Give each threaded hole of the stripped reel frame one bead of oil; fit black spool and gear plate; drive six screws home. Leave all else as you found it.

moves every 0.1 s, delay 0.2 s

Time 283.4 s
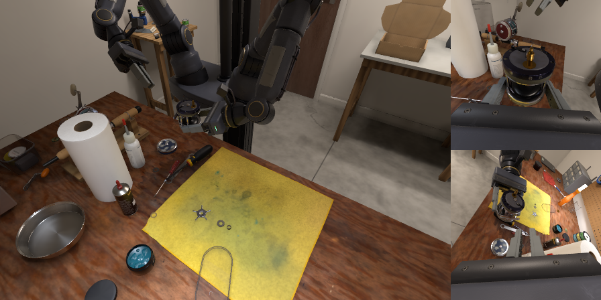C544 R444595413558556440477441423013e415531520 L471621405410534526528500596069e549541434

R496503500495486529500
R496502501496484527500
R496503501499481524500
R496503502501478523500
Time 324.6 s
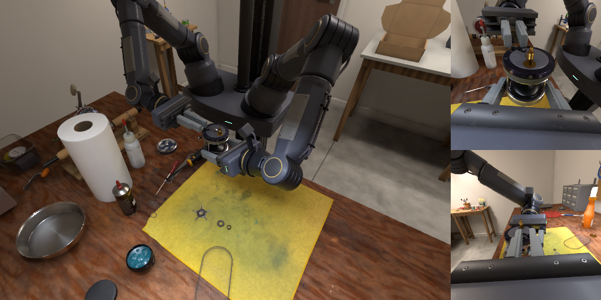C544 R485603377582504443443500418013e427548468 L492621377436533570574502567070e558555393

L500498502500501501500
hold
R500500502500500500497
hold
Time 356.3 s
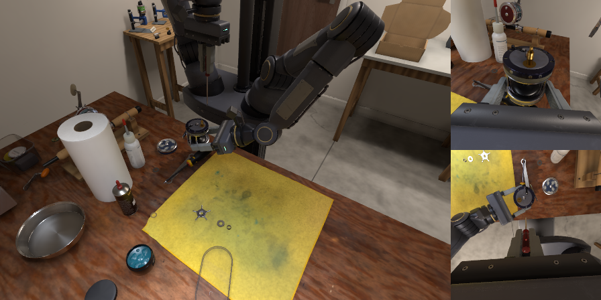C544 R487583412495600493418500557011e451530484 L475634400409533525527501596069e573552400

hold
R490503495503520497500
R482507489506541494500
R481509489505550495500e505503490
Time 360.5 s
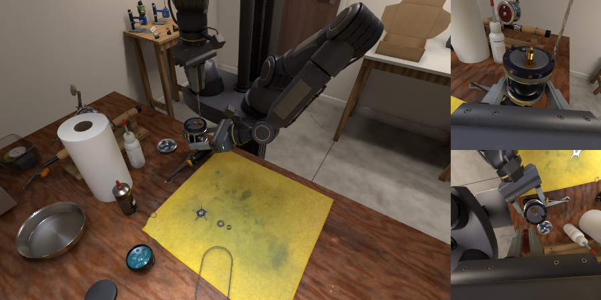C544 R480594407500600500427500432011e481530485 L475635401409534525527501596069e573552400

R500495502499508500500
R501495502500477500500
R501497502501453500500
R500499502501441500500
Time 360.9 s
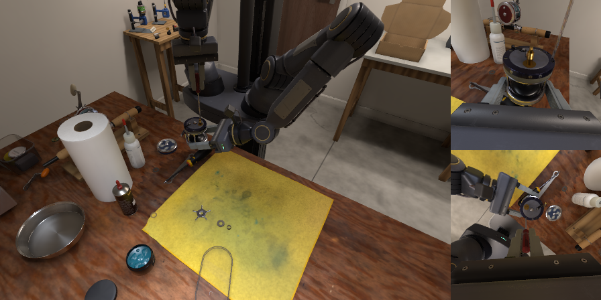C544 R480593407499600500403499476011e485530485 L475635401409534525527501596069e573552400

R500499502500440499500
R500499503500441499500
R500499503500441500500
R500499503500439500500
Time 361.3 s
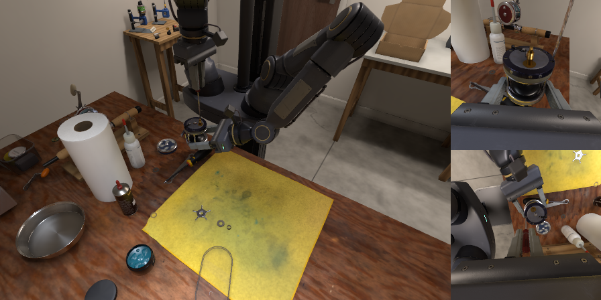C544 R481592407499600501449500414011e478529485 L475635401409534525527501596069e573552400

R500499503500440500500
R499499503500441500500e488500498
R499500503501439500500
R499499503501439500500
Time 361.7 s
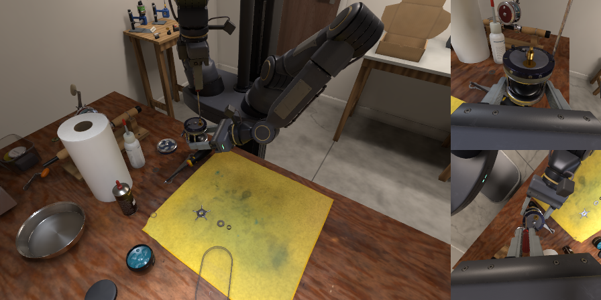C544 R481592408499600500534500406011e470528485 L475635401409534525527501596069e573552400

R499499502500441500500
R499499502500440499500
R498500502501440500500
R498499501500440500500
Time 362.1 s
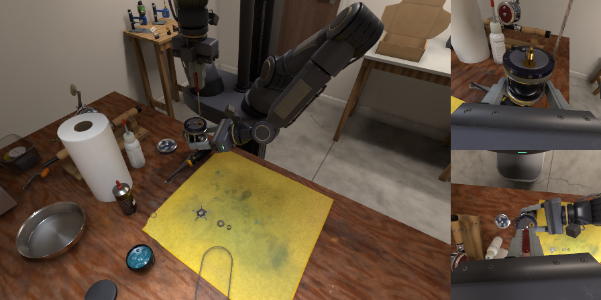C544 R480592408499600500595501468011e465528485 L475635401409534525527501596069e573552400

R499499501500439500500
R499499501500441500500
R499499500500440500500
R499499500500439500500e491503495
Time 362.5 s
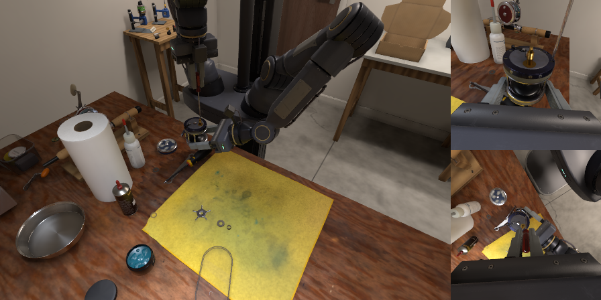C544 R480592408499600500584500555011e458529483 L475635401409534525527501596069e573552400

R499500501501440500500
R500500501501441500500
R500499501500440500500
R500499500500439499500
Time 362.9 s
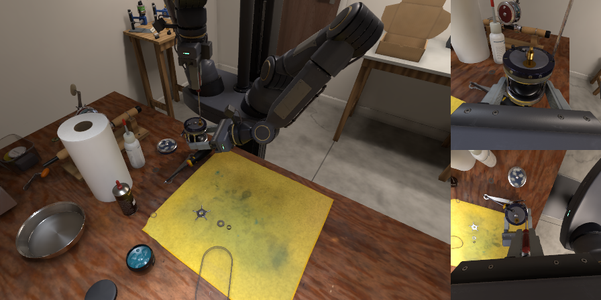C544 R480592408499600500510500600011e454531481 L475635401409534525527501596069e573552400

R501499501500439500500
R501500501500439500500
R501500501500440500500
R500499501501439500500
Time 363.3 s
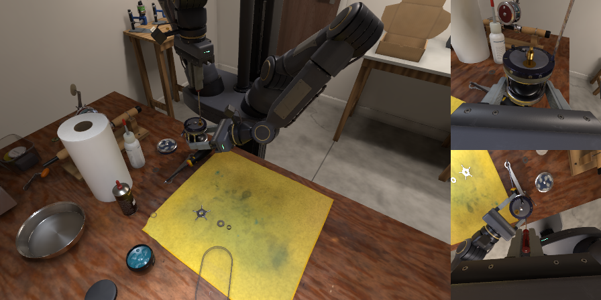C544 R480592407499600500428499570011e449533479 L475635401409534525527501596069e573552400

R501499501500445500500
R501499502500465499500
R500499502500486499500
R500499502500498500500
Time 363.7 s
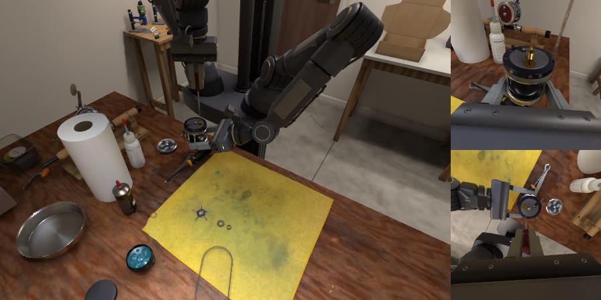C544 R480592407499600500401499490011e444535476 L475635401409534525527501596069e573552400

hold
R500500502
R499503502
R499506502500504499500
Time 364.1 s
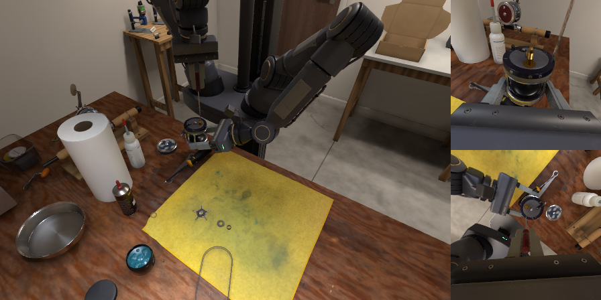C544 R480592407499600500402499478011e443536476 L475635401409534525527501596069e573552400

R498505502500525499500
R498502502500547500500
R498501502500558501500
R498501502500561501500e514492507
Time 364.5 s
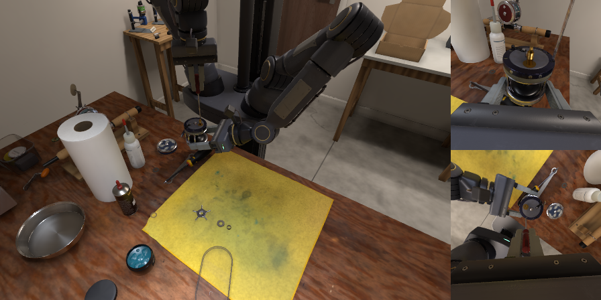C544 R480594407500600500400500493011e443535477 L475635401409534525527501596069e573552400

R498501503500560500500
R498501503499560500500
R498501503500562500500
R499501503500561500500
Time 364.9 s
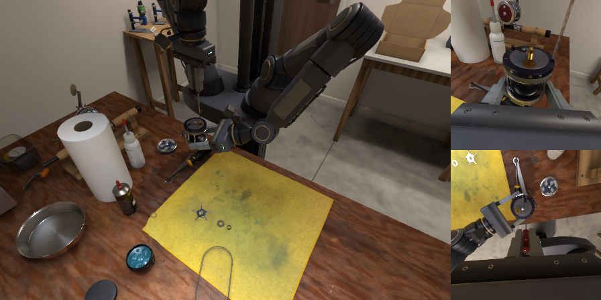C544 R479594407500600500430500571011e448532479 L475635401409534525527501596069e573552399

R500501503500560501500
R500501504500560501500
R500501504500562500500
R500501503500561500500
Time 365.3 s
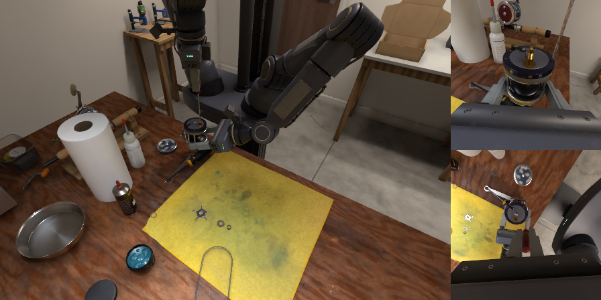C544 R479594408500600500512500599011e453530482 L475635401409534525527501596069e573552399

R500501503500561500500
R501501503500562500500
R501501503500562500500e517498502
R501501502501561500500
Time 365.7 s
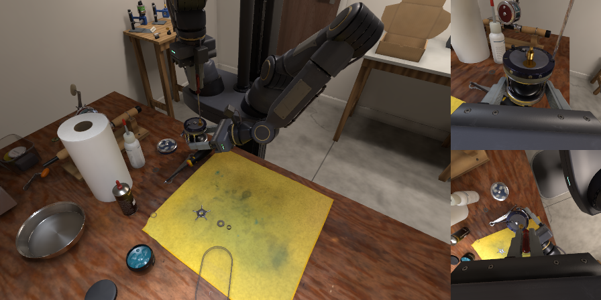C544 R479594408500600500585500552011e458529484 L475635401409534525527501596069e573552399

R501501501501560500500
R501501501500560500500
R501501501500561500500
R501501501500562500500
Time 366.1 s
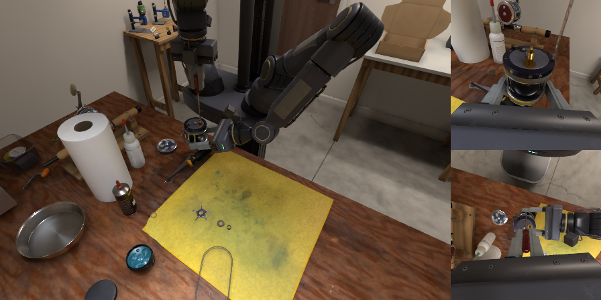C544 R480594409500600500594500466011e464528485 L475635401409534525527501596069e573552399

R501501501500561500500
R501501501500560500500
R500501500500561500500e521503499
R500501500500560500500
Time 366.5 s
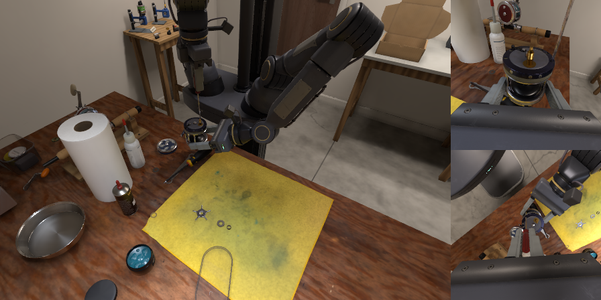C544 R481594408500600500531500405011e471528486 L475635401409534525527501596069e573552399

R500501500500560500500
R499501500500560500500
R498501501500561500500
R498501501500556500500
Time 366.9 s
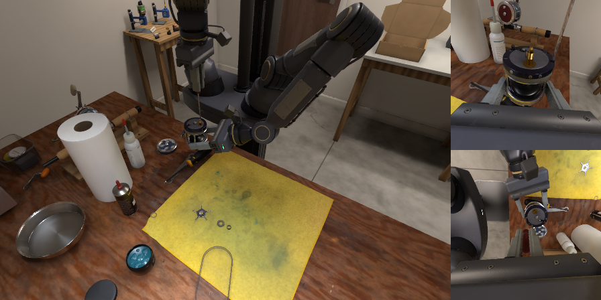C544 R481594407500600500445500416011e479529486 L475635401409534525527501596069e573552400

R499498501500536500500
R500495502500510500500
R500496502500478500500
R501498502500453500500
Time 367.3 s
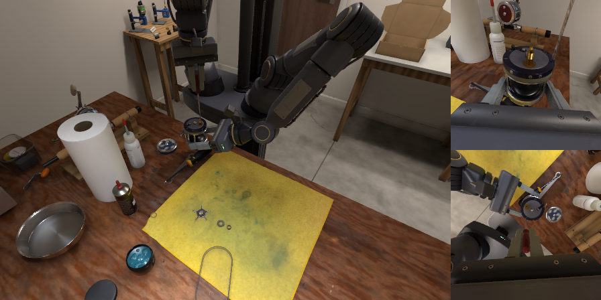C544 R480593407500600500403500475011e485530485 L475635402409534525527501596069e573552400

R501499503500442500500
R501498503500441500500
R501499503500440500500
R500499503500441499500e486498500
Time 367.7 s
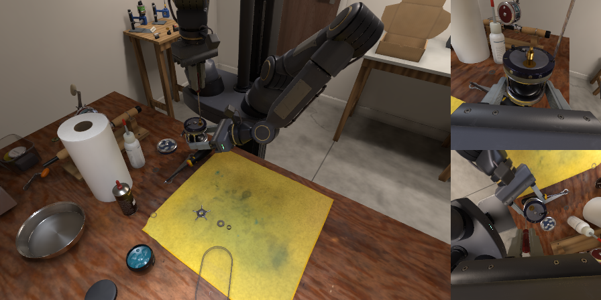C544 R480593407500600500430500428011e480529486 L475635401409534525527501596069e573552400

R499500504500439499500
R499499504500440500500
R499499503500441500500
R499499503500440500500
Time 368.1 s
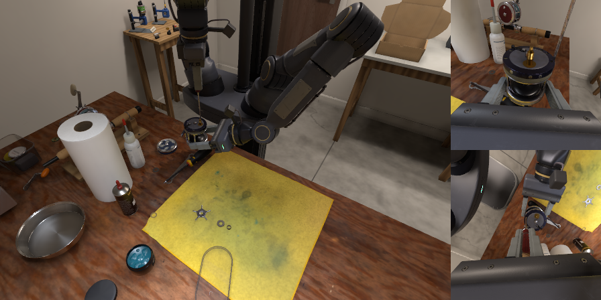C544 R481593408500600500514500401011e473528486 L475635401409534525527501596069e573552400

R498499502500439500500
R498499502500439500500
R498499502500440500500
R498499502500439500500
